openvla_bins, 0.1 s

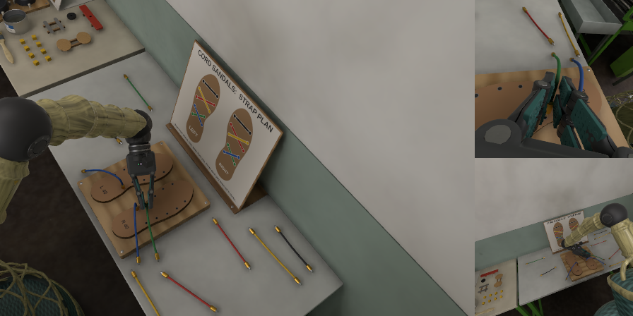R -270 130 1245, 10 99 12, -98 12 -18, 10. Base. Camera 1206, 8 -56 -82

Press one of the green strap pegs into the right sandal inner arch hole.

128 128 129 125 129 127 1 128 128 128
